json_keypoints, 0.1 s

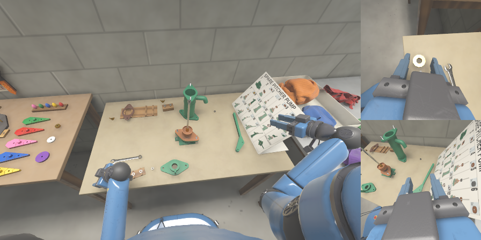R 472 -495 271, 78 36 -50, 42 -91 0, 48. L 375 350 64, 20 68 -71, 96 -28 0, 56. Base. Camera 106 -9 786, 63 -7 -78, -11 -99 0
{"right": {"points": [378.1, -538.2, 330.8, 457.8, -463.8, 270.3, 486.6, -525.3, 270.7]}, "left": {"points": [351.6, 268.6, 149.3, 411.4, 339.6, 64.4, 338.7, 360.5, 64.3]}, "base": [0.0, 0.0, 0.000]}

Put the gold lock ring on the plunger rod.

{"right": {"points": [378.2, -538.2, 330.8, 457.9, -463.8, 270.3, 486.6, -525.3, 270.6]}, "left": {"points": [351.6, 274.7, 136.1, 412.0, 345.2, 51.1, 339.5, 366.7, 51.1]}, "base": [-0.2, -0.1, 0.000]}
